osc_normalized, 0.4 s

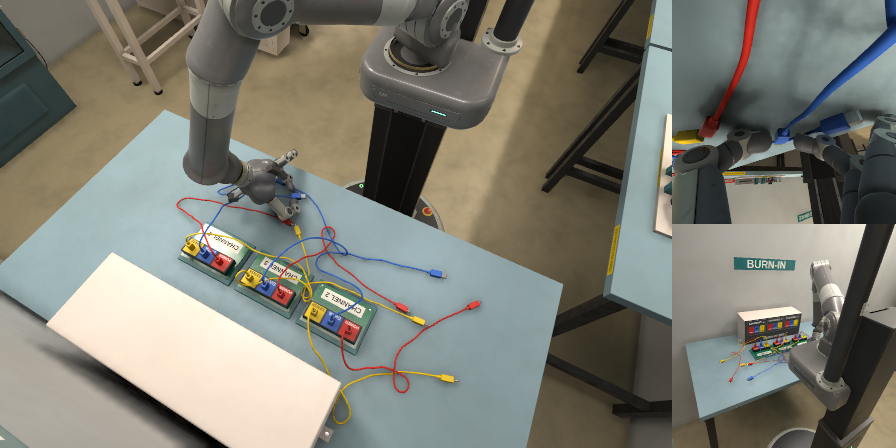R 326 -193 11, -44 44 -78, -79 -61 10, 25, tips 0 -27 157, 30 119 162, 0 22 159, -30 119 162. Base. Camera 778 136 839, -44 -20 -87, -43 90 1

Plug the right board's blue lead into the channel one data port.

[0.000, 0.000, -0.023, 0.000, 0.000, 0.000, 0.76, 0.000, 0.014, -0.005, 0.000, -0.055, 0.047, 0.000, -0.020, -0.008, 0.000, -0.054, 0.049, 0.000, 0.000, 0.000]
